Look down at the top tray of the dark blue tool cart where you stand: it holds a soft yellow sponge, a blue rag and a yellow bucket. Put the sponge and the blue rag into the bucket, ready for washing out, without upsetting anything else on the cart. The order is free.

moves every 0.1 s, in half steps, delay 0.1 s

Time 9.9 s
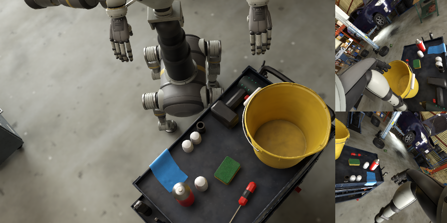C564 R426752424500600500499500400081t513490603i518589604m503590605r489590602l476588586e351726468 L526748416500600500501500600081t513510603i518411604m503411605r489410602l476412586e559735504

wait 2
L506500501500498500500
L513502504498496502500
L521502506499494504500
L530502507499490506500e507508517
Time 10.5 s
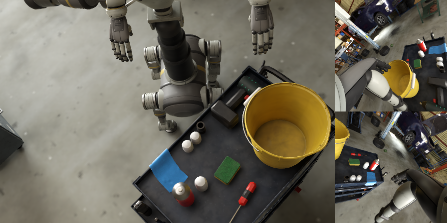C564 R426752424500600500499500400081t513490603i518589604m503590605r489590602l476588586e351726468 L528748417499600500499500600081t513510603i518411604m503411605r489410602l476412586e560736505

L538504508497488509500e510510523
L542506511495486509500e514518524
L549512512496484511500e516526524
L553516513498484513500e517530526
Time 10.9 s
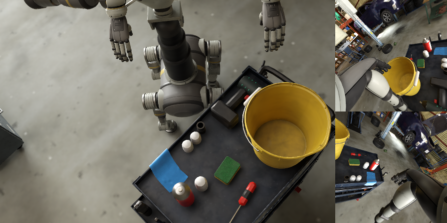C564 R426752424500600500499500400081t513490603i518589604m503590605r489590602l476588586e351726468 L536749419492600497489502599081t513510603i518411604m503411605r489410602l476412586e562739509

L553520513498482514500e517532526
L553524511497482517500e519538525
L551530512497482519500e518544523
L548536508497484521500e518550519
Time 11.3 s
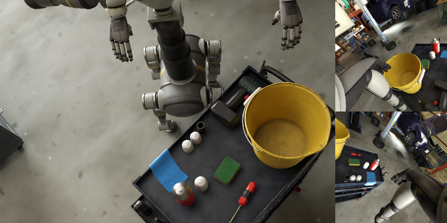C564 R426751424500600500499500400081t513490603i518589604m503590605r489590602l476588586e351726468 L547754421481598493476502597081t513510603i518411604m503411605r489410602l476412586e566747515

L543542503498484523500e517552513
L534546496498486523500e515554507
L523550492500488522500e514558498
L512552486500490522500e512560488
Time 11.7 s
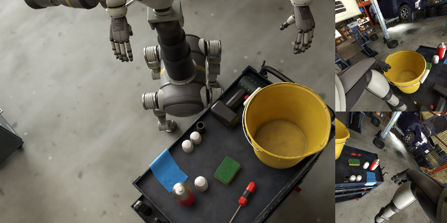C564 R426752424500600500499500400081t513490603i518589604m503590605r489590602l476588586e351726468 L556765421463592488464498593081t513510603i518411604m503411605r489410602l476412586e571762517

L498552476502494522500e509556480
L484550468502496522500e507552472
L473548464501498520500e502550465
L460540458501502518500e499546458
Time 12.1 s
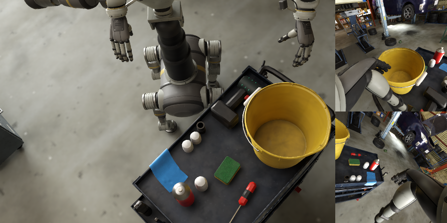C564 R426752424500600500499500400081t513490603i518589604m503590605r489590602l476588586e351726468 L553774415450586487462491592081t513510603i518411604m503411605r489410602l476412586e572771513

Re498494502 L449536454503504516500e495538450
Re501496504 L441526451502506512500e492526444
L431516451501508508500e489518439
L425512452501508506500e488508441
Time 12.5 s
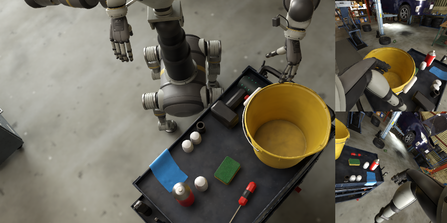C564 R426752424500600500499500400081t513490603i518589604m503590605r489590602l476588586e351726468 L541781405441580491466486593081t513510603i518411604m503411605r489410602l476412586e571780503

L423504454501508504500e484500440
Re499504496 L422496459500508500500e482492440
L423494463501510496500e480484443
L425490466501508494500e481476448
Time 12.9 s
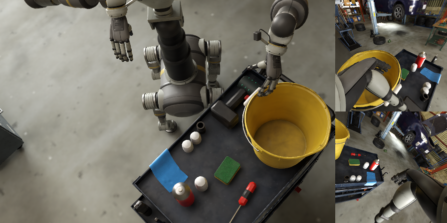C564 R426752424500600500499500400081t513490603i518589604m503590605r489590602l476588586e351726468 L524782396439579496473484595081t513510603i518411604m503411605r489410602l476412586e567780489

L430486471499506494500e480472453
Re500500500 L435482477499506492500e479468459
L442482482498506490500e477464463
L449484485498504488500e481466473
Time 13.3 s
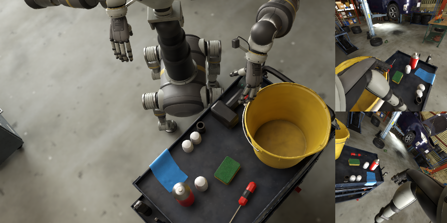C564 R426752424500600500499500400081t513490603i518589604m503590605r489590602l476588586e351727468 L508778390445583499478487597081t513510603i518411604m503411605r489410602l476412586e561772477

L455484485496502489500e482464477
L461484488496502490500e482468479
L468486493499502492500e485474484
L477488494499502492500e485478484
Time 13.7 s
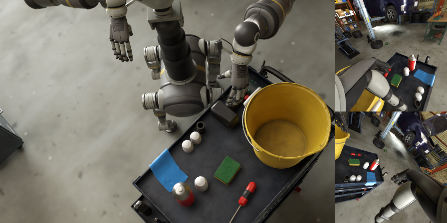C564 R426752424500600500499500400081t513490603i518589604m503590605r489590602l476588586e351726468 L499775387451587498478490597081t513510603i518411604m503411605r489410602l476412586e557765472

L481488493497500492500e488478490
L485492496497500494500e491480493
L490494500499500496500e496486499
L496498499500500498500
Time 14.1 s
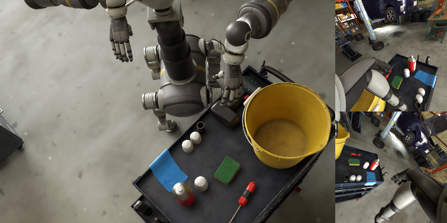C564 R426751424500600500499500400081t513490603i518589604m503590605r489590602l476588586e351726468 L496773386456590497478492597081t513510603i518411604m503411605r489410602l476412586e555761470

hold
hold
hold
L500502498500498498500
L501516480501492492500
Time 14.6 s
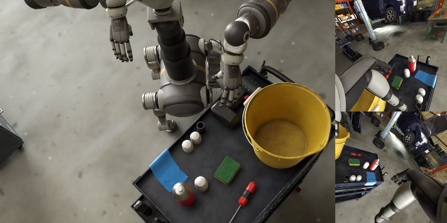C564 R426752424500600500499500400081t513490603i518589604m503590605r489590602l476588586e351726468 L496773386456590497478493597081t513510603i518411604m503411605r489410602l476412586e555761470

L501534457502486486500
L501552437503480481500
L501562425503476479500
L499568423503476479500
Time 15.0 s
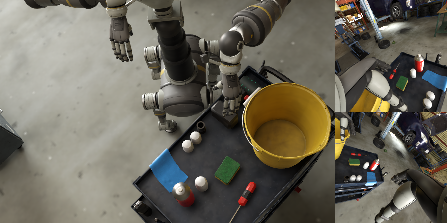C564 R426752424500600500499500400081t513490603i518589604m503590605r489590602l476588586e351726468 L496780378465594494468494595081t513510603i518411604m503411605r489410602l476412586e550760464

L499570425503478481500e442504445
L500572429503478483500
L498574431503480483500
L497582436504480485500
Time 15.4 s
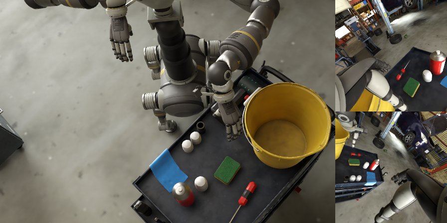C564 R426751424500600500499500400081t513490603i518589604m503590605r489590602l476588586e351726468 L497795361480598492452497588081t513510603i518411604m503410605r489410602l476412586e537762452

L498584441504482487500
L499588449504484487500
L498592456502486487500e431542465
L498596464502486489500e432546473
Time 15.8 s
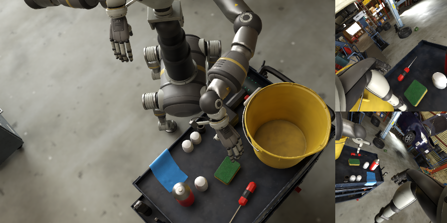C564 R426752424500600500499500400081t513490603i518589604m503590605r489590602l476588586e351726468 L497814348491599494440500580081t513510603i518411604m503410605r489410602l476412586e522770442

L497598472501488492500e437554476
L497602482501490492500e442556484
L498598490501492494500e448554491
L498582498499494496500
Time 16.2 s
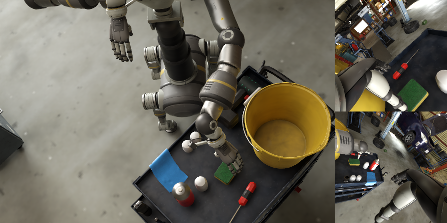C564 R426752424500600500499500400081t513490603i518589604m503590605r489590602l476588586e351726468 L496836342499600495433503574081t513510603i518411604m503410605r489410602l476412586e508781437

L498560502499496496500
L500532502
L500510500
hold
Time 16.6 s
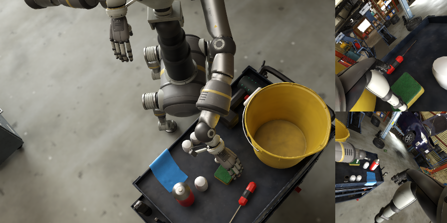C564 R426752424500600500499500400081t513490603i518589604m503590605r489590602l476588586e351726468 L496849342502600495431505572081t513510603i518411604m503410605r489410602l476412586e502789436

L500500500
L500504500500498500500t500499501i500502501m500502500r500502500l500501501
L499524504500496500500t500495501i500505501m500505500r500505500l500504502
L497546507502496502500t500492501i500508501m500508500r500508500l500506503
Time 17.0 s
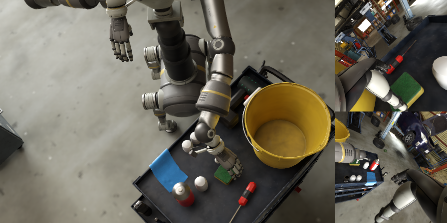C564 R426752424500600500499500400081t513490603i518589604m503590605r489590602l476588586e351726468 L496851342502600495430505571081t513508604i518413605m503412605r490412602l476414587e501790436

L499558506t500490501i500509500m500510500r500510500l500507504
L500556502500498500500t500489500i500510500m500511500r500511500
L500544500t500489500i500510500m500511500r500511500l500506503
L498528500t500497500i500502500m500501500r500506500l500506502
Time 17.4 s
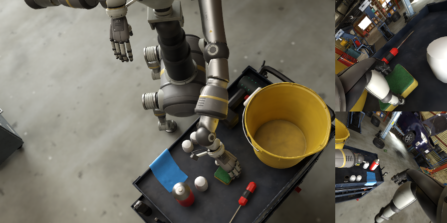C564 R426752424500600500499500400081t513490603i518589604m503590605r489590602l476588586e351726468 L496862343501600496429504570061t513497605i518423605m503423605r490424602l477421590e496796437

L498516500t500492500i500506500m500503500r500506500l500508501
Lt500487500i500508500m500504500r500505500
Lt500486499i500509500l500504500
Lt501488499i500508500m500504499r500504500l500502500
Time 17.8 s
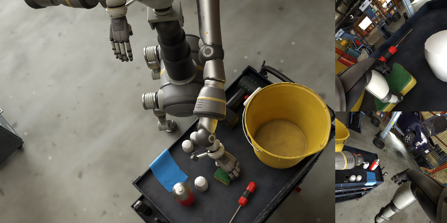C564 R426752424500600500499500400081t513490603i518589604m503590605r489590602l476588586e351726468 L496864343502600495429504570050t513491605i517428605m503428605r489430602l477429592e491799437

Lt501488499i500508500m500505500r500505500l500504500
Li500509500r500506500l500504500
Lt500493500i500507500m500504500l500504500
Lt500495500r500505500l500503500
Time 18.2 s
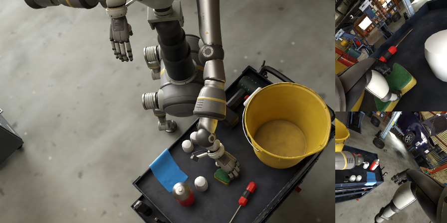C564 R426752424500600500499500400081t513490603i518589604m503590605r489590602l476588586e351726468 L496864343502600495429505570044t513487604i517431605m503431605r489433602l477433592e491799437

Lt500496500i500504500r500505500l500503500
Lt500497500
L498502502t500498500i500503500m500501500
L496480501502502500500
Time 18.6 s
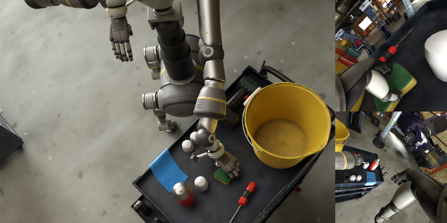C564 R426752424500600500499500400081t513490603i518589604m503590605r489590602l476588586e351726468 L496863343502600495429505570046t513490605i517431605m503432605r489435602l477435592e492799437

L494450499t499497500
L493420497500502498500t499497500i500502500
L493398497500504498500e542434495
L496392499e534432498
